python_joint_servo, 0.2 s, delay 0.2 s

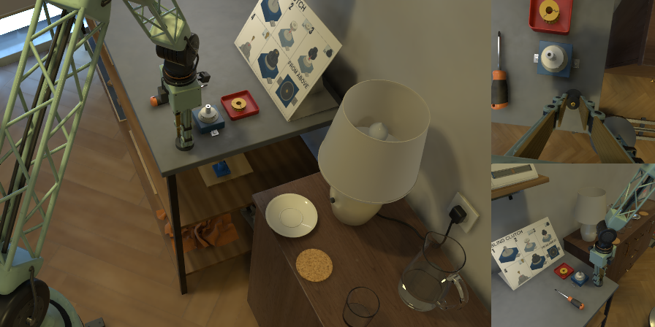R joints -44 42 110 0 28 -136, 548 507 42, 0 0 -100, 0 -100 0, 31. Torso joints 147. Camera 251 -539 1266, 27 56 -78, 92 -39 4
arm.servo_j([-0.774, 0.734, 1.928, 0.003, 0.481, -2.366])
arm.gripper.move(0.031)
torso.move(0.147)

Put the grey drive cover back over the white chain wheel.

arm.servo_j([-0.771, 0.716, 1.910, 0.003, 0.518, -2.369])
arm.gripper.move(0.025)
